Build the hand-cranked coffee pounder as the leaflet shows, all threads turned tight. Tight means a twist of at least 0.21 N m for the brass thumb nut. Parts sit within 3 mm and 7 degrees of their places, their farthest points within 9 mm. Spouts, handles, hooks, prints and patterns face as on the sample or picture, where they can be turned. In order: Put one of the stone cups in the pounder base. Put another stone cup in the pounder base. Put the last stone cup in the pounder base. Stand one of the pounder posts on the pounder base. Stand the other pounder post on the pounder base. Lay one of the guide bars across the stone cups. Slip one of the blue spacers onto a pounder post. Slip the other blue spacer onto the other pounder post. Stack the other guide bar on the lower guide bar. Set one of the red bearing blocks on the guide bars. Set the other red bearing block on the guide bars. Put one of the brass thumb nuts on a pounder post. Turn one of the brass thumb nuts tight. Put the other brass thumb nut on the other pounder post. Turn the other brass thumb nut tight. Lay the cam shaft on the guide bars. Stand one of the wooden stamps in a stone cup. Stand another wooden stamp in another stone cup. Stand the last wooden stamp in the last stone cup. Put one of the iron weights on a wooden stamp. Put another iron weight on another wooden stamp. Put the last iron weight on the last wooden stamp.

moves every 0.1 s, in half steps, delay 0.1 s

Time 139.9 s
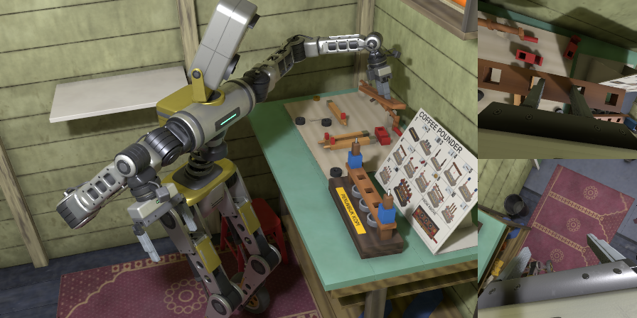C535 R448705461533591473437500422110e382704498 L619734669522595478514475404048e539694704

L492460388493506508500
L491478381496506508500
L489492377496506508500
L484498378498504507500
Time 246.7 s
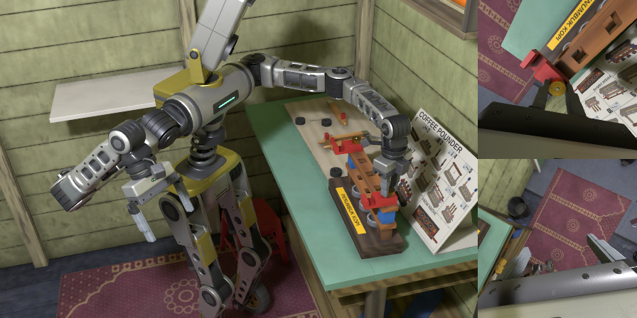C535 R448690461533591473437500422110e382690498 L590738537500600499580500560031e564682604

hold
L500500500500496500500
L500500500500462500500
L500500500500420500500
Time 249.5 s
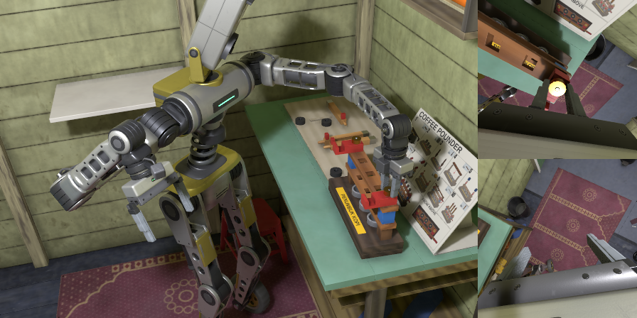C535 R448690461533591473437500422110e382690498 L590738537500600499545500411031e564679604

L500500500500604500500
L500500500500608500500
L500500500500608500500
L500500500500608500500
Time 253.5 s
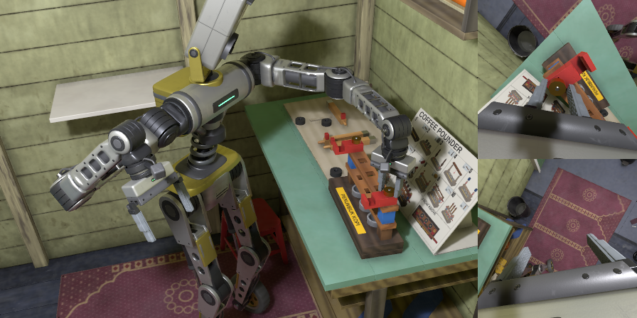C535 R448690461533591473437500422110e382690498 L590738537500600500420500561039e564682604

L500500500500392500500e498492501
L500500500500392500500
L500500500500392500500
L500500500500392500500
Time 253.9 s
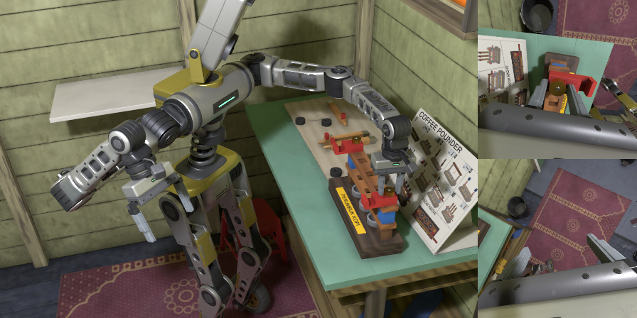C535 R448690461533591473437500422110e382690498 L590738537500600500401500483039e564681604

L500500500500390500500
L500500500500390500500
L500500500500392500500
L500500500500392500500
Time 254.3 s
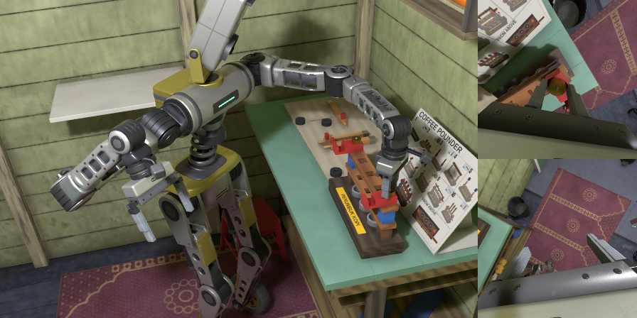C535 R448690461533591473437500422110e382690498 L590738537499600500438499422039e564680604

L500500500500392500500
L500500500500392500500
L500500500500410500488
L500500500500452500500
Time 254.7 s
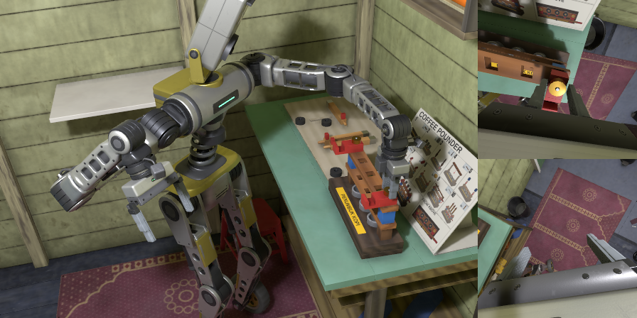C535 R448690461533591473437500422110e382690498 L590738537500600499525499403039e564680604

L500500500500486500500
hold
L500500500500518500500
L500500500500560500500
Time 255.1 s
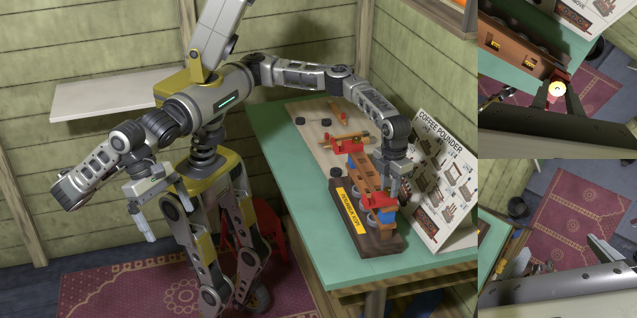C535 R448690461533591473437500422110e382690498 L590738537500600499546499411031e564680604

L500500500500594500500
L500500500500606500500
L500500500502608499500
L500500500502608499500
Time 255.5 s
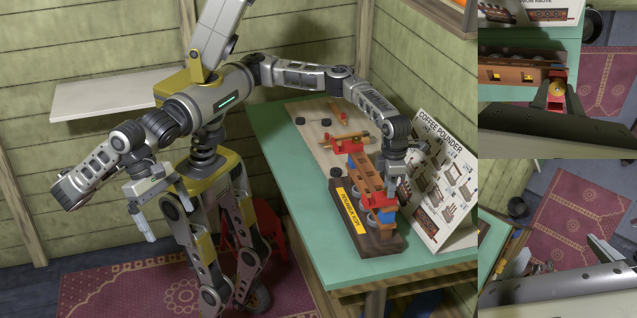C535 R448690461533591473437500422110e382690498 L590738537500600499486499401031e564680604

L500500500500608500500
L500500500500608500500
L500500500500608500500
L500500500500608500500
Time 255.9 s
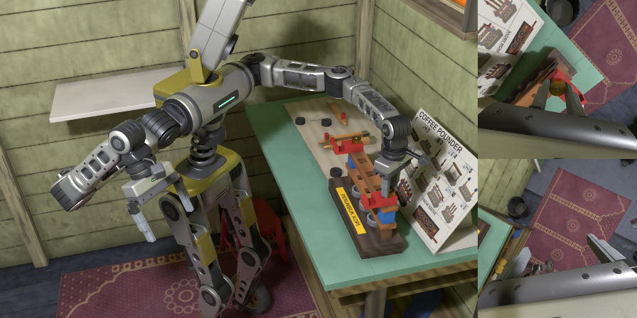C535 R448690461533591473437500422110e382690498 L590738537500600500418500442031e564681604

L500500500500608500500
L500500500500608500500
L500500500500608500500
L500500500501608502500
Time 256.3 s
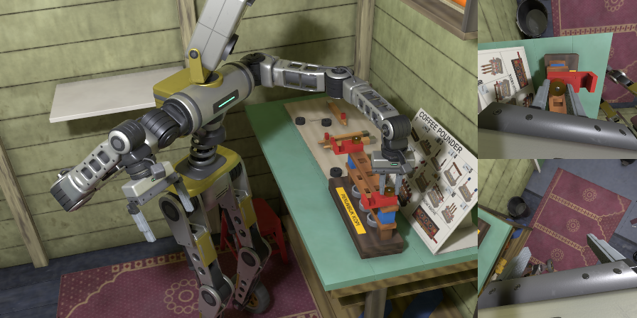C535 R448690461533591473437500422110e382690498 L590738537500600500402500521031e564681604

L500500500501610502500
L500500500500610500500
L500500500500608500500
L500500500500608500500
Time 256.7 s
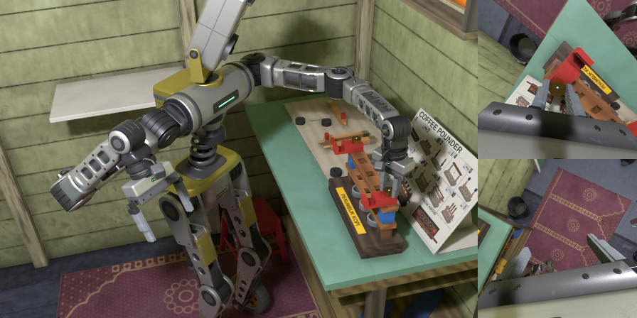C535 R448690461533591473437500422110e382690498 L591738537500600500449500586031e564682604

L500500500500608500500
L500500500500608500500
L500500500500608500500
L500500500500608500500
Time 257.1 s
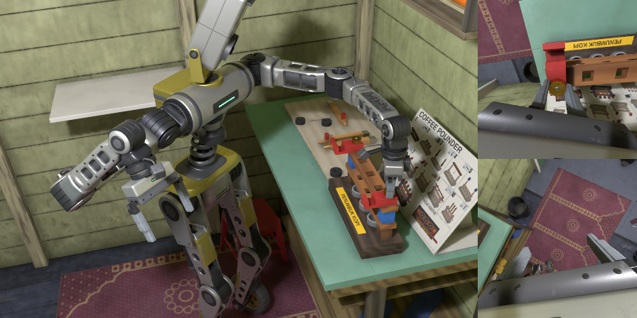C535 R448690461533591473437500422110e382690498 L591739537500600500528500596031e564682604

L500500500500592500500
L500500500500550500500
hold
hold
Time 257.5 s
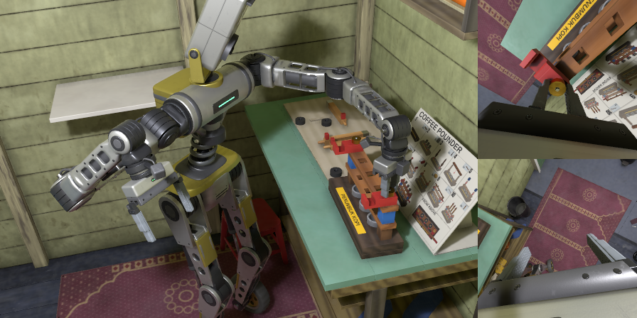C535 R448690461533591473437500422110e382690498 L591739537500600500578500562031e564682604

L500500500500500500510
L500500500500500500508
L500500500500496500500
L500500500500462500500
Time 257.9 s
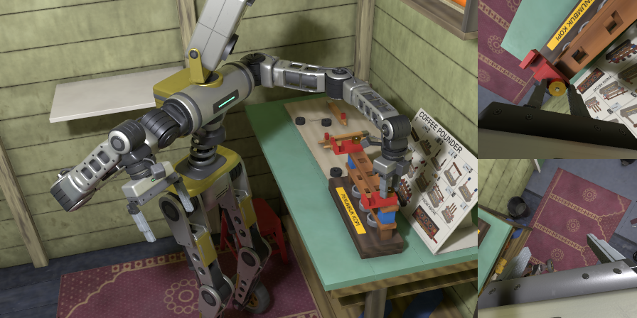C535 R448690461533591473437500422110e382690498 L591739537500600500580500561039e564682604

L500500500500420500500
L500500500500398500500
L500500500500394500500
L500500500500392500500
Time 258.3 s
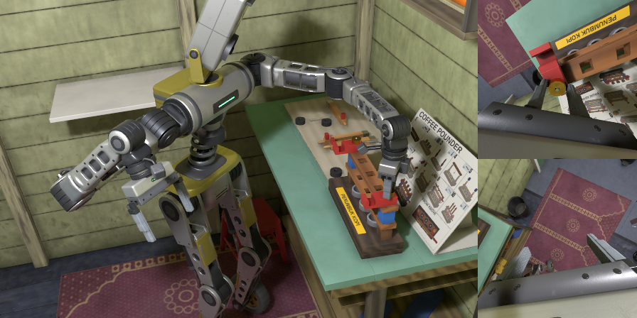C535 R448690461533591473437500422110e382690498 L591739537500600500540500592039e564682604

L500500500500392500500e499494498
L500500500500392500500
L500500500500392500500
L498502501500392500500
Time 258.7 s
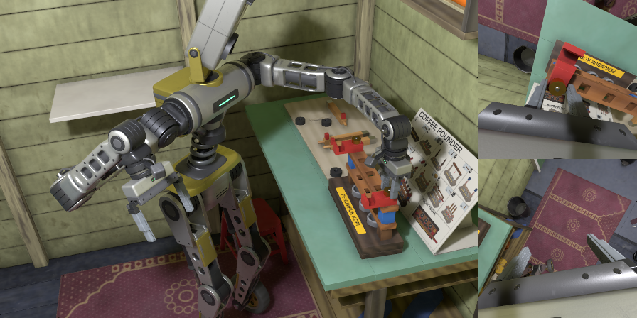C535 R448690461533591473437500422110e382690498 L591738537500600500470500595039e564681604

L500500500500392500500
L500500500500392500500
L500500500500392500500
L500500500500392500500
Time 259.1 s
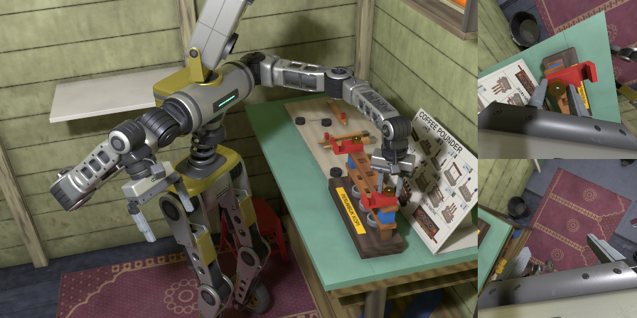C535 R448690461533591473437500422110e382690498 L590739537500600501410500543039e564681604

L500500500500392500500
L500500500500392500500
L500498500499392498500
L500498500499392498500
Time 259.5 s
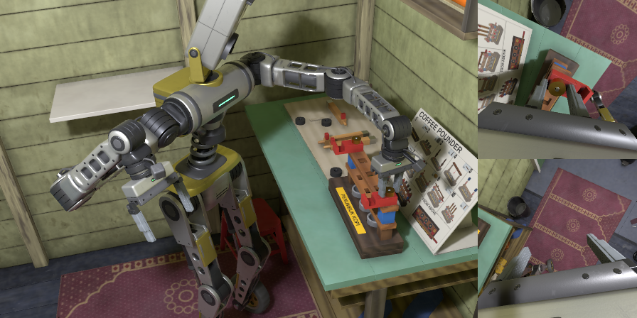C535 R448690461533591473437500422110e382690498 L590739537499600500411500454039e564681604

L500500500500392500500
L500500500500392500500e499492498
L500500500500392500500
L500500500500392500500
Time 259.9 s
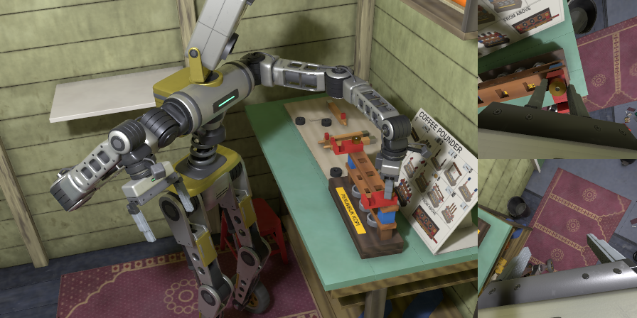C535 R448690461533591473437500422110e382690498 L590739537500600500474500404039e564681604

L500500500500394500489
L500500500500428500500
L500500500500472500500
hold
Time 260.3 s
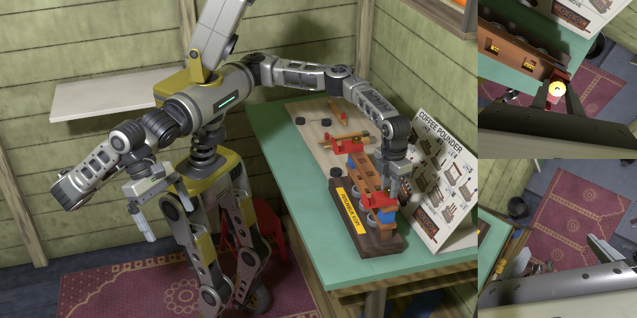C535 R448690461533591473437500422110e382690498 L590739537500600500543500410031e564680604

L500500500500504500496
L500500500500540500500
L500500500500586500500
L500500500500610500500
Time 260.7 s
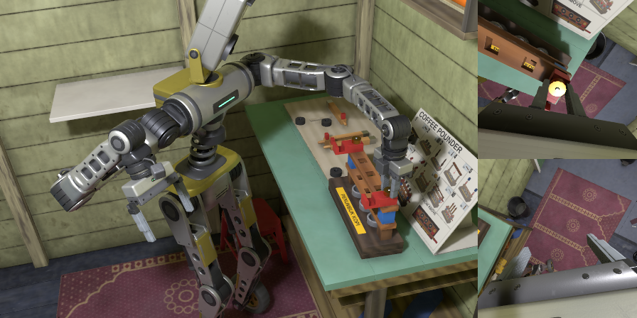C535 R448690461533591473437500422110e382690498 L590739537500600500541500409031e564680604

L500500500500614500500
L500500500500614500500
L500500500500614500500
L500500500500616500500
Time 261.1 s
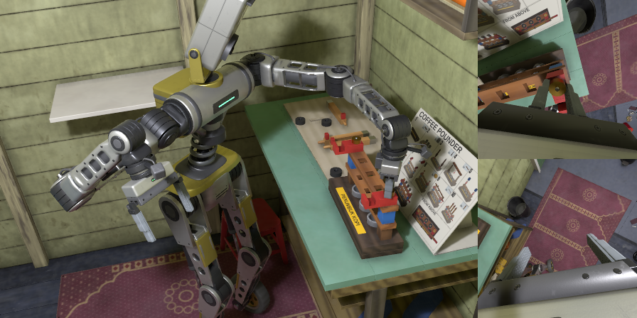C535 R448690461533591473437500422110e382690498 L590739537500600500452500412031e564681604

L500500500500616500500
L500500500500614500500
L500500500500614500500
L500500500500616500500
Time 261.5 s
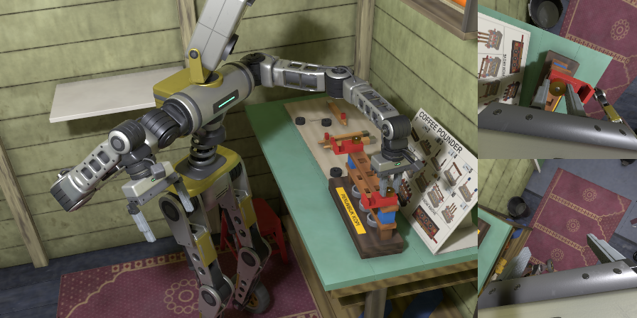C535 R448690461533591473437500422110e382690498 L590739537500600500405500470031e564681604

L500500500500616500500
L500498500500616500500
L500498500502616499500
L500498500502616499500
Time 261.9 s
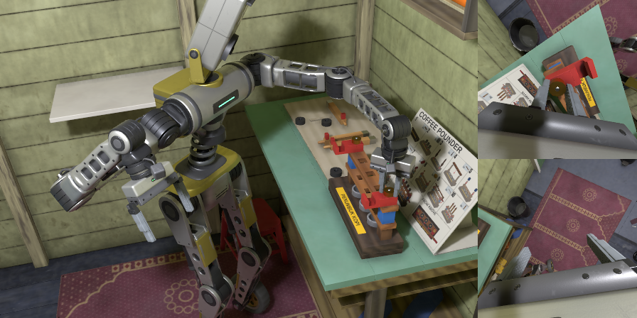C535 R448690461533591473437500422110e382690498 L590739537500600500416500554031e564682604

L500498500500614500500
L501498502500614500500
L501498502500614500500
L498498501500578500500
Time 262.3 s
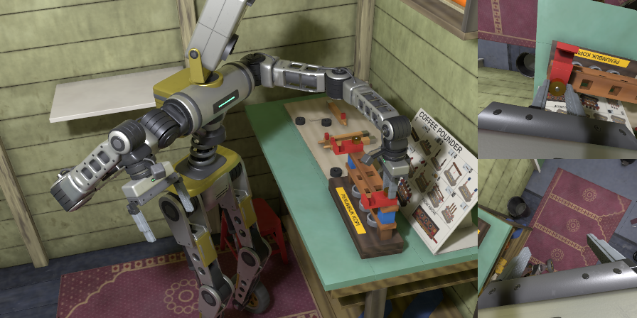C535 R448690461533591473437500422110e382690498 L591739537500600500498500600031e564682604

L498500501500532500500
hold
hold
L500500503502498499490
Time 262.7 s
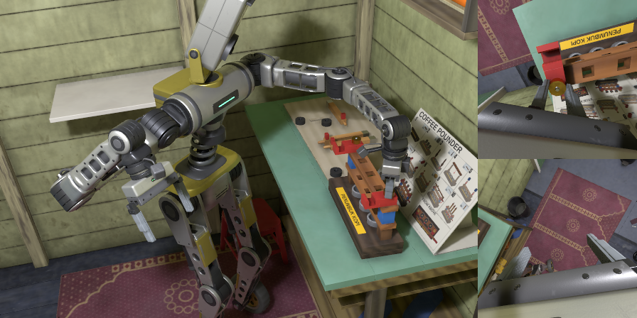C535 R448690461533591473437500422110e382690498 L590739537500600500533500594031e564682604

hold
hold
hold
L500500503501500502500
L500500503501504502500
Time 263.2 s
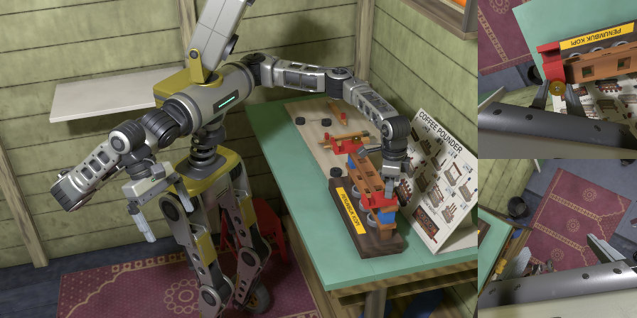C535 R448690461533591473437500422110e382690498 L590739537501600500533500595031e564682604

L500500503500510500500
L501500502502514499500
L501500502502514499500
L501500502500512500500
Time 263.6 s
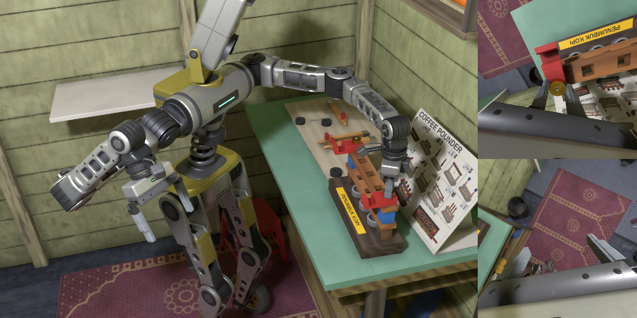C535 R448690461533591473437500422110e382690498 L590739537500600500539500592030e564682604

L500500503500514500500
L500500503500516500500
L500500503500516500500
L501500502501514502500
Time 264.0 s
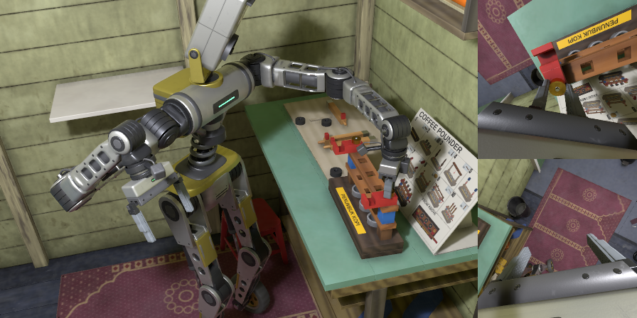C535 R448690461533591473437500422110e382690498 L590739537501600499546500589030e564682604

L501500502503512500500
L500500500499496498500
hold
hold
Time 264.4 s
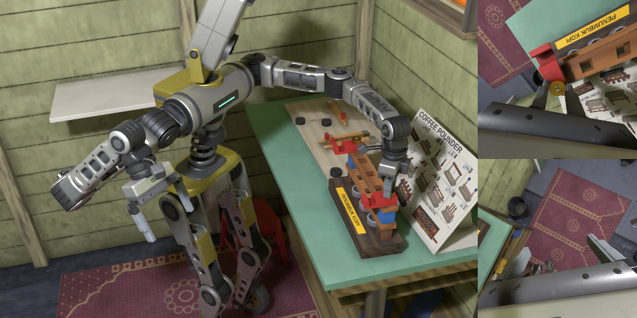C535 R448690461533591473437500422110e382690498 L591739537500600499550500587030e564682604

hold
hold
L500500500500498500510
hold
hold
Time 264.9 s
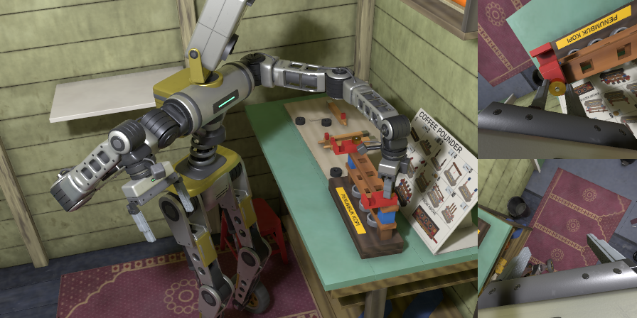C535 R448690461533591473437500422110e382690498 L591739537501600499549500587040e564682605

hold
L500496500
L500488500
L500476500
L500466500
